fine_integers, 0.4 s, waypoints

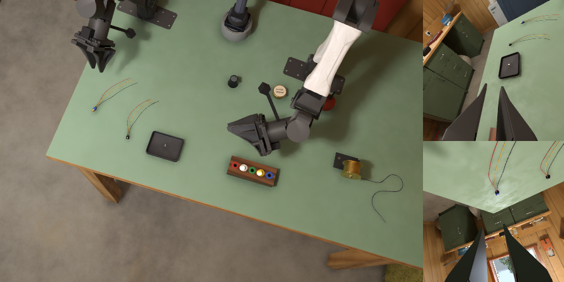R 355 -310 100, 79 -1 -61, 16 97 18, 28. L 394 122 150, 49 -80 -34, -70 -13 -70, 20. Camera 821 171 1212, -32 -7 -94, -38 92 6
35538,-31013,9958,2759,22174,1169,2823,39437,12215,15025,14791,-20009,17367,1983

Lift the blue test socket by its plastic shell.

38771,-29633,8014,3179,23510,423,2831,40756,3652,16428,8307,-23617,18594,1983
